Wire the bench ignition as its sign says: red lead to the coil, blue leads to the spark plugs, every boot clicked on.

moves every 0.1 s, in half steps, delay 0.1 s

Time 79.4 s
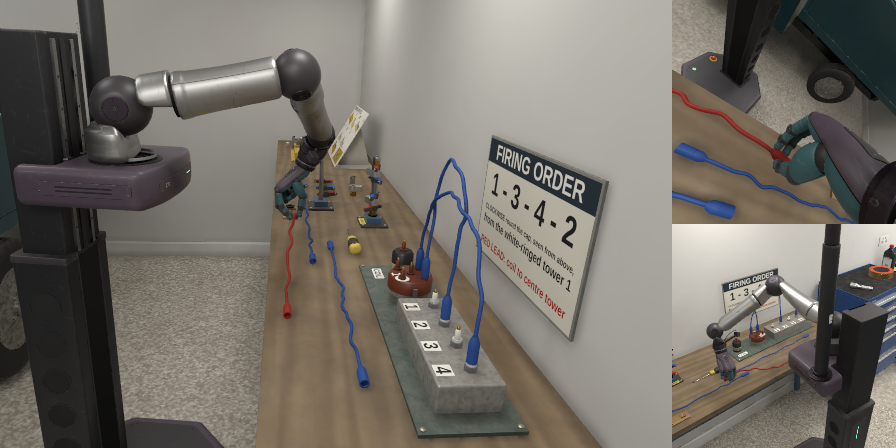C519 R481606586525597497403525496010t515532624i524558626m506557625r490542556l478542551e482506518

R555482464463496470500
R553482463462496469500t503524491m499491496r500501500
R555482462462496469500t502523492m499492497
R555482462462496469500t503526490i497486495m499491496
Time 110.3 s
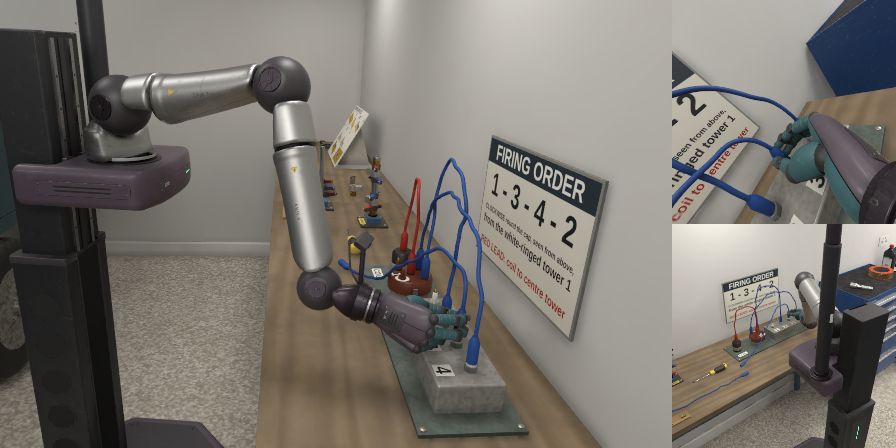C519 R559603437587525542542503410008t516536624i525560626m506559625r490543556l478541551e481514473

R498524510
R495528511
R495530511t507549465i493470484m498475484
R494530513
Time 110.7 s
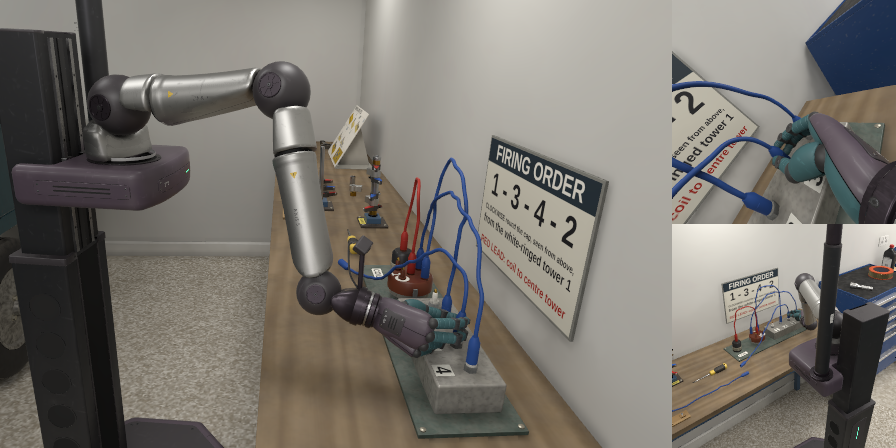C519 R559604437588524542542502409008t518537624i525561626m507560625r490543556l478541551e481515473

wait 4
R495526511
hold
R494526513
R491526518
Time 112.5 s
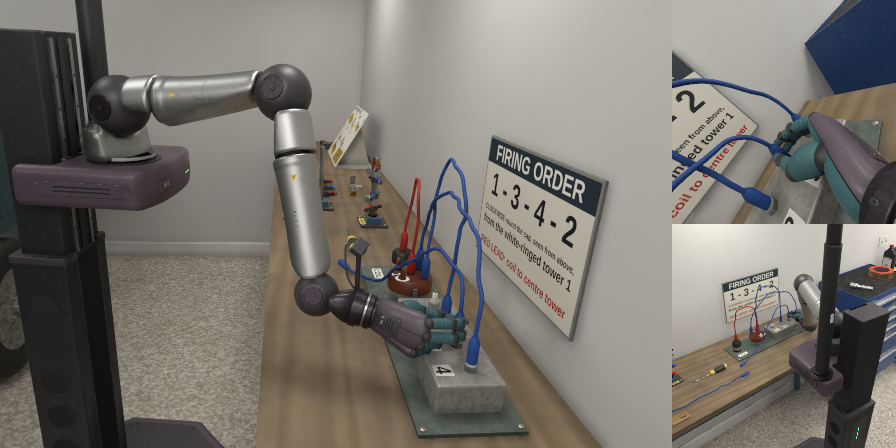C519 R558605438588524541542501409007t518541622i527563627m508563626r490543556l478541551e481517474

R493520519
R490520526
hold
R493520525
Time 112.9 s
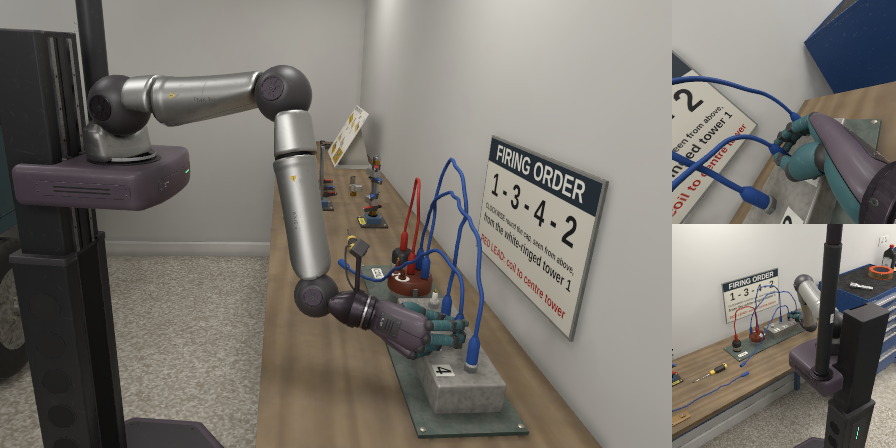C519 R557605438588524541542502409007t518542622i527565627m508564626r490543556l478541551e481516475

R493520523
hold
Rt506542469m496469483
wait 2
R496506514501498503500t502523488i495481494m497483493
R496494505500500500500t500499500i500499500m500499500
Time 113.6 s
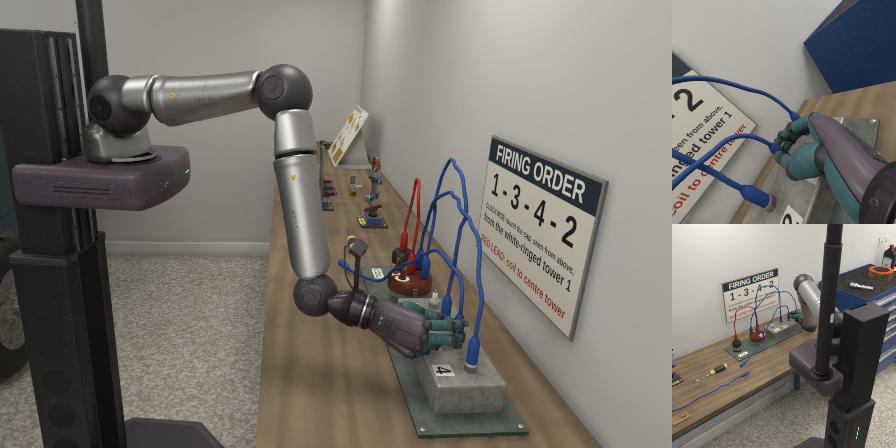C519 R557605438588524540541501409007t518544622i528566627m508566627r490543556l478541551e481516475

R496492503t500497500i500502500m500501500
Rt501495500i499503499m500502499
Rt500487501i498504498m499505498r500499502l500499501
Rt498487502i497501498m498504498r500500504l501497503
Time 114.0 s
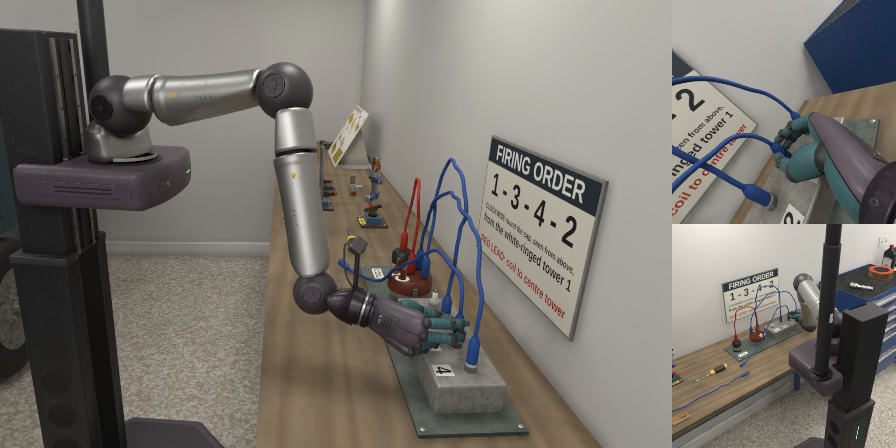C519 R557604439588524540541502409022t518535622i527572626m508572626r490542557l478541552e481515475

Rt498490502i496498498r500499504l500498505
Ri498496499m499498500r500497504
Rt499498501i499495499m500494500r500498504l500500502
Ri499495500m500494500r500499505l501500502
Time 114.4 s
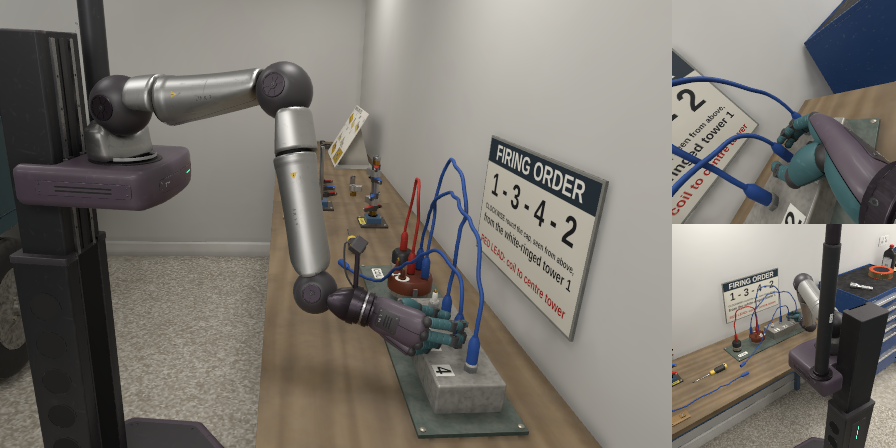C519 R557604439588524540541502409027t516528624i524570625m506571625r490540562l478539556e481515475

Ri499495500r500501503
R486490496500498500500t499497500i499498500m499500500r500500502l500500502
R468472487497496501500m500501500r500500501l500500502
R447456482490488502500
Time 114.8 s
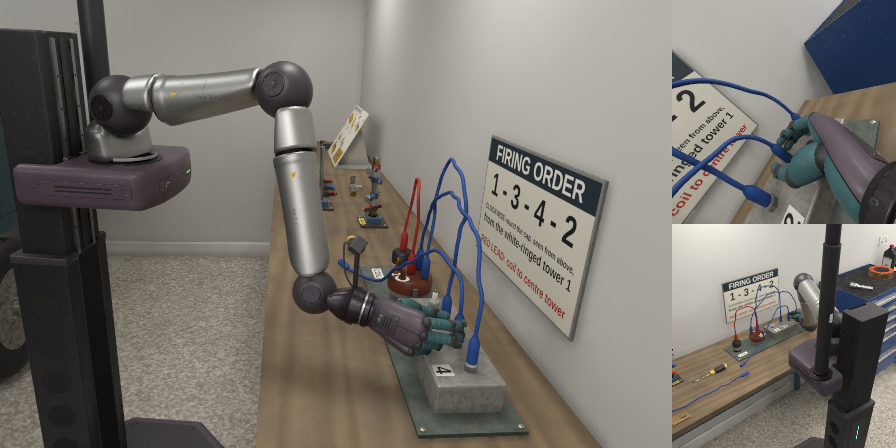C519 R555603438588525541542502409028t515525624i523568626m506569626r490540565l478539558e481513474

R430448485483478503500t500499500i500500499
R424462511476470504500i501502500
R430482551473464505500e502478523
R437500587471464504500e512492541
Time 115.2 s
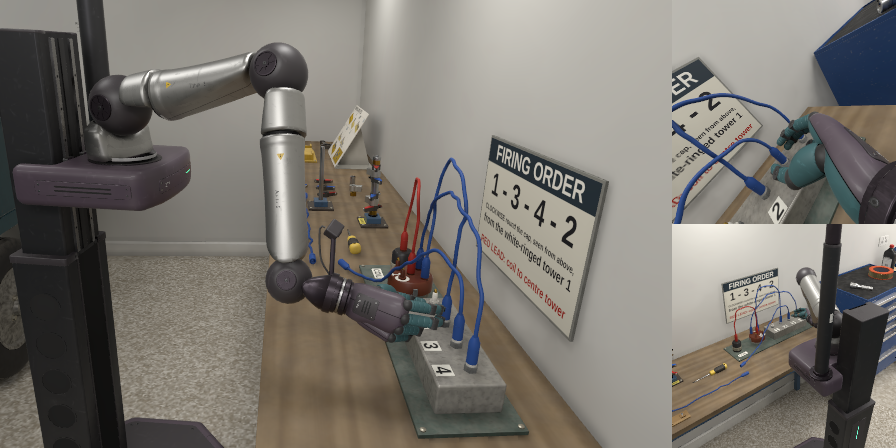C519 R543596439580532550555492417029t515525624i524569625m507570626r490540566l479539559e479506473

R442510610472462507500e515496553
R442510614473464505500e514496555
R442510614473464505500e513494561
R444510615471462504500
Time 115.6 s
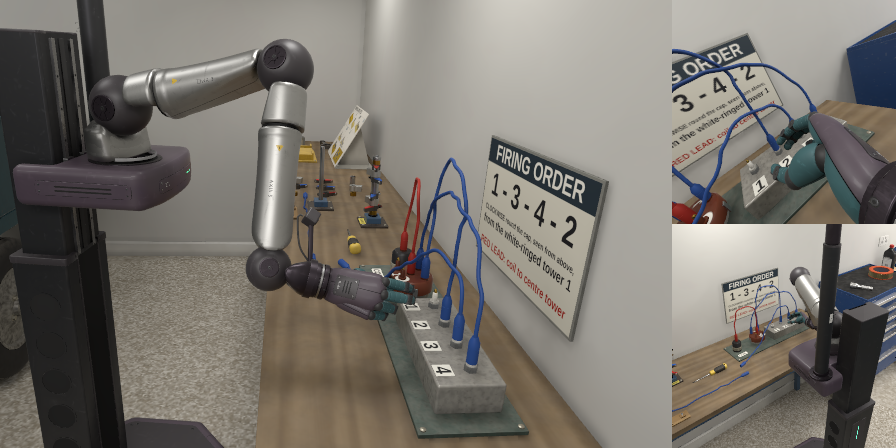C519 R533599458567545559572482433030t515525624i524569625m507570626r490540566l479539559e482505483

R447512617471462504500
R452512617472462507500
R456512616472464507500e505494580
R462512617472464507500e501492587
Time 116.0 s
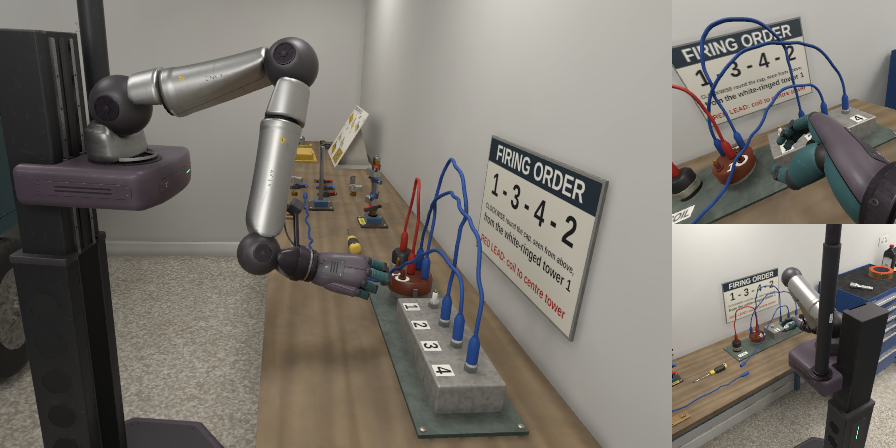C519 R523602481549559564586475456030t515525624i524569625m507570626r490540566l479539559e483504495

R468512620473462505500e498492594
R474512620473462505500e492486596
R481512619473464505500e485482601
R487512622471464506500
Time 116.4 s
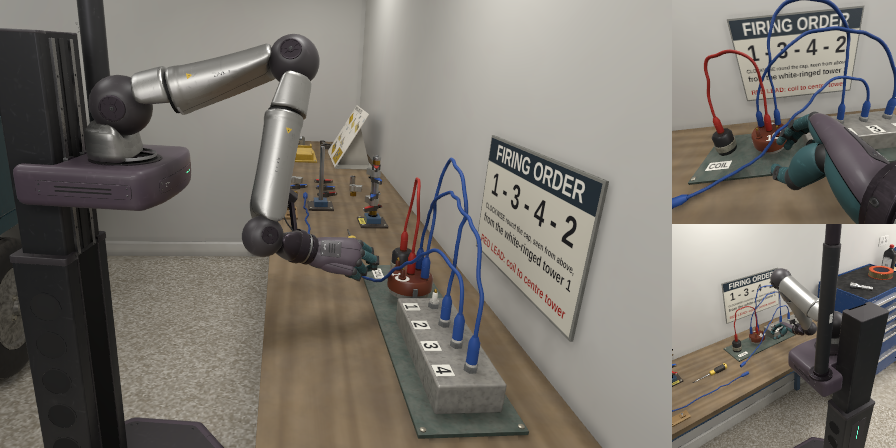C519 R519604499535569563594473478030t515525624i524569625m507570626r490540566l479539559e482502512

R493512623471464506500
R495510624472462507500
R498510623473464505500e459476600
R496512622473464505500
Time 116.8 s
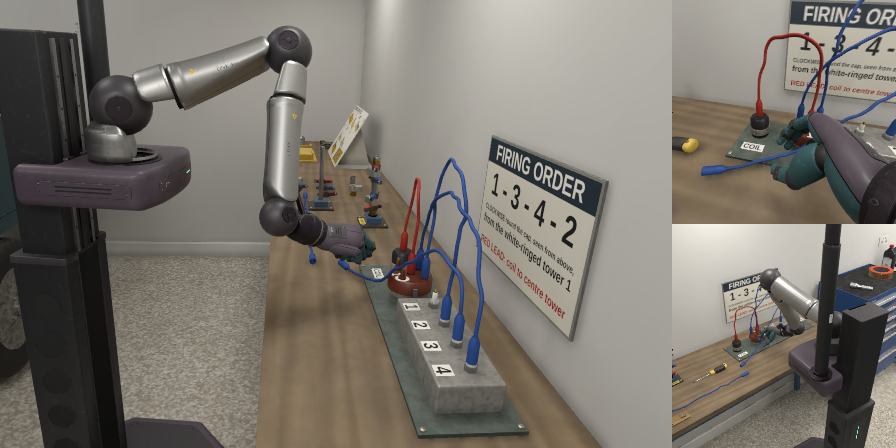C519 R518607520519581556597475503030t515525624i524569625m507570626r490540566l479539559e476497529

R496512622471464504500
R495522608471464506500
R498536583472466507500
R500544551478470505500e484522543
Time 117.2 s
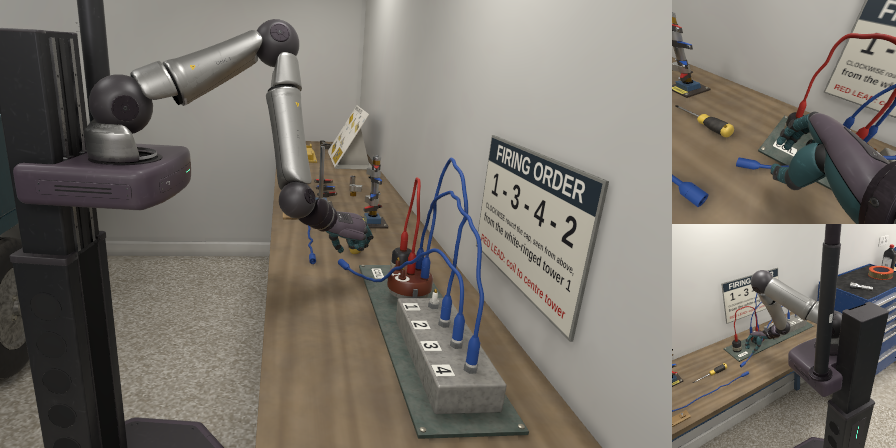C519 R517611539505590544594481528030t515525624i524569625m507570626r490540566l479539559e469495543

R500540524483478503500e495530529
R499528506490486502500
hold
hold
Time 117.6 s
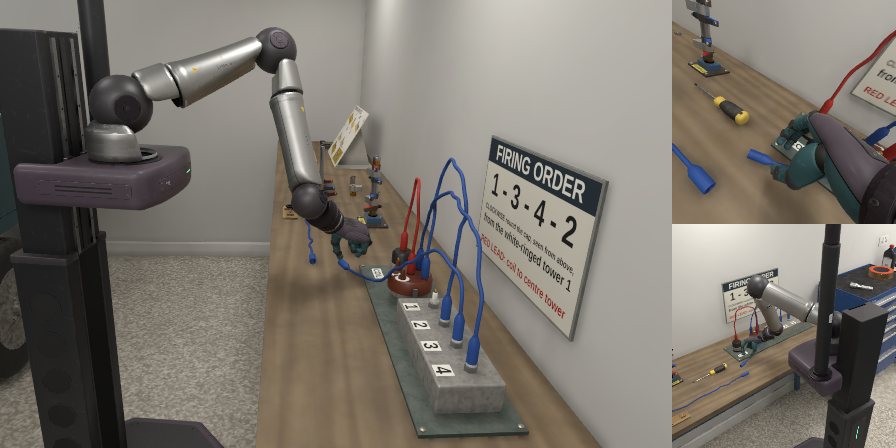C519 R517617542499593537591485539030t515525624i524569625m507570626r490540566l479539559e469499546

hold
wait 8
R497520512503498499500
R494540526503496499500
R493550534503496499500
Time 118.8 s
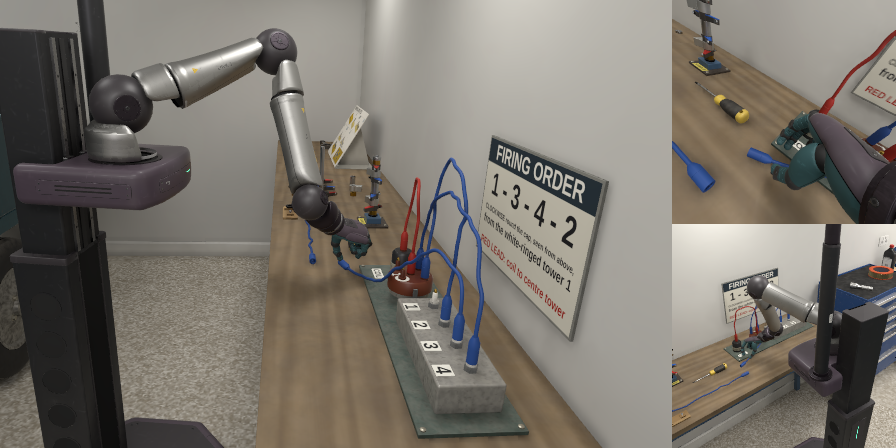C519 R517619543499593538591485539030t515525624i524569625m507570626r490540566l479539559e469502546

R494542531t500505500i500495500m500494500
R495528520
R497518507i500495500m500494500
Rt500504500i500495500m500494500
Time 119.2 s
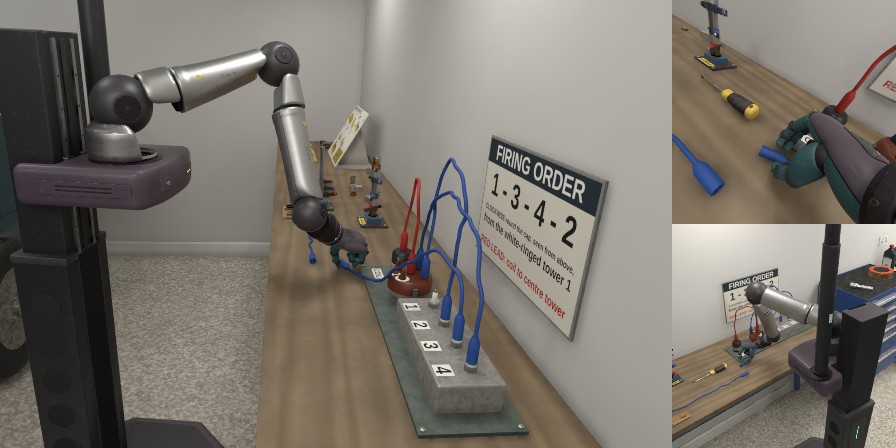C519 R516626548499592538590484540021t515529624i524565625m507564626r490540566l479539559e470506548

Ri500495500m500494500
Rt499503500i500495500m500494500
Rt499504500i500495500m500494499
Rt499499500i500494500m500499499
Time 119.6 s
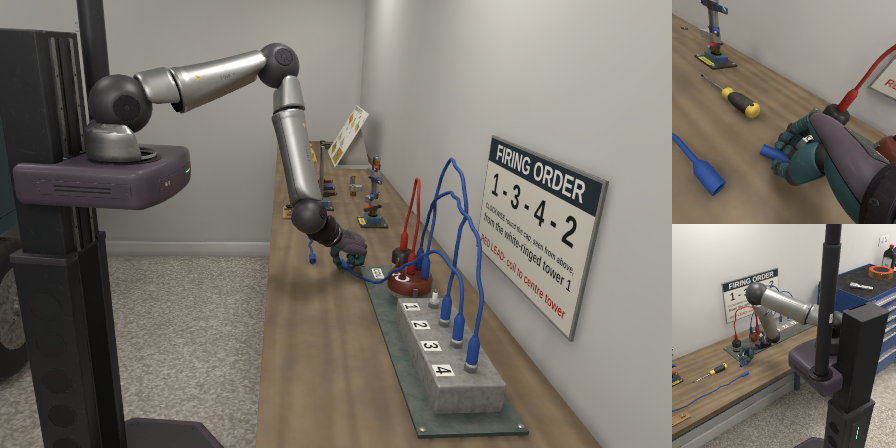C519 R516626548499592538590484540013t516531625i524559626m507558626r490540566l479539559e470506548

Rt499507498i499497499m499496498
Rt501519494i498493497m499491496r500500498l500501498
Rt502530488i497488494m499486493r500500497l501500497
Rt502531487i497486494m499485493r500500497l501501497
